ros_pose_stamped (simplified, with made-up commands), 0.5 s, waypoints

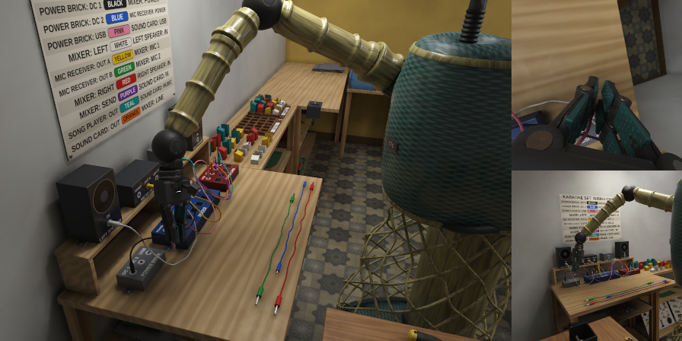R 815 93 152, 0 34 -94, 81 55 19, 9. Base. Camera 736 912 762, -14 -87 -46, -99 15 2
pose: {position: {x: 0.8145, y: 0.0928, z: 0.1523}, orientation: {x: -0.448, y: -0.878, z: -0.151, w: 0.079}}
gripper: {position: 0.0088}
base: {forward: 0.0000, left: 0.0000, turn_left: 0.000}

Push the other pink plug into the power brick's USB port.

pose: {position: {x: 0.8639, y: 0.0518, z: 0.1484}, orientation: {x: -0.405, y: -0.900, z: 0.061, w: -0.148}}
gripper: {position: 0.0000}
